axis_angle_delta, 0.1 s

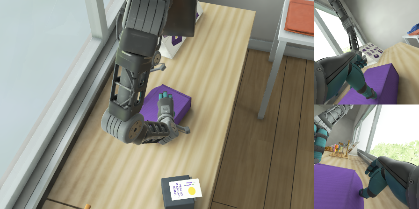R 159 -30 82, -1 59 -81, 61 64 46, 50, tips 15 14 125, 21 79 126, 4 79 125, -13 80 122. L 1 9 116, 2 -56 -82, -17 81 -56, 86, tips 15 2 125, 21 -99 125, 4 -99 126, -12 -100 121. Base. Camera -103 1045 1455, 9 -61 -78, -99 -12 -2

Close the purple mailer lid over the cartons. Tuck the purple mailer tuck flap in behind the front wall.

right position: -0.2 0.2 -1.3; rotation: 0.14 0.98 0.17 9.2; gripper: 5.0; thumb: 0.0 0.0 0.0; index: 0.0 0.0 0.0; ring: 0.0 0.0 0.0
left position: 0.2 -0.3 -0.7; rotation: -0.94 -0.35 0.04 1.1; gripper: 9.1; thumb: 0.0 0.4 -0.1; index: 0.0 0.0 0.0; middle: 0.0 0.0 0.0; ring: 0.0 0.1 0.1
base: 0.0 0.0 0.0
